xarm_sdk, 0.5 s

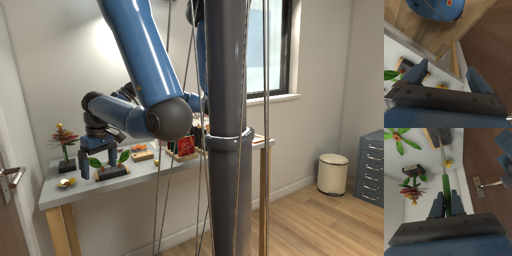R 404 50 244, 42 61 -67, -83 56 0, 19. L 272 189 112, 18 0 -98, 0 100 0, 94. Base. Camera -355 595 393, 51 -83 -23, -86 -52 -6
right.set_servo_cartesian([404.2, 49.8, 244.4, -179.8, 47.9, -123.9])
right.set_gripper_position(173)
left.set_servo_cartesian([271.5, 189.5, 112.1, -179.9, 10.1, 179.9])
left.set_gripper_position(850)
base.move(0.0, 0.0, 0.0)

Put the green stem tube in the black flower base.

right.set_servo_cartesian([405.8, 52.3, 187.4, -179.7, 44.9, -123.8])
right.set_gripper_position(1)
left.set_servo_cartesian([271.6, 189.6, 112.0, -179.9, 10.1, 179.9])
base.move(0.1, -0.1, 0.0)
